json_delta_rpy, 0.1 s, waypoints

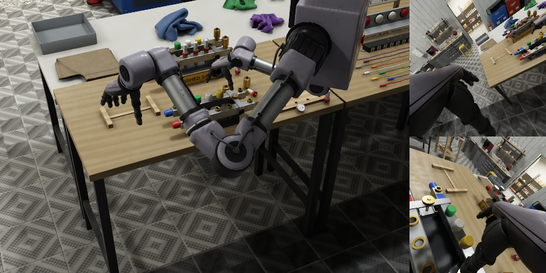R 457 -313 135, 1 -1 -100, 97 -25 1, 71, tips 15 -12 123, 26 105 125, 5 44 75, -11 40 66, -27 38 59. L 480 400 458, 0 0 -100, -82 57 0, 96, tips 15 12 123, 26 -105 124, 5 -106 125, -16 -106 122, -40 -102 103. Base. Camera -173 1490 1335, 29 -74 -61, -93 -36 -1

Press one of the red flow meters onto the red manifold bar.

{"right": {"grip": 0.75, "thumb": {"thumb_x": 0.1, "thumb_y": -0.1, "thumb_z": 0.0}, "index": {"index_x": 0.0, "index_y": 0.2, "index_z": 0.0}, "middle": {"middle_x": 0.0, "middle_y": -0.3, "middle_z": 0.2}, "ring": {"ring_x": -0.1, "ring_y": 0.0, "ring_z": 0.1}, "little": {"little_x": 0.0, "little_y": 0.2, "little_z": -1.0}}, "left": {"thumb": {"thumb_x": 0.0, "thumb_y": -0.1, "thumb_z": 0.0}}, "base": {"forward": 0.1, "left": 0.1, "turn_left": -0.1}}
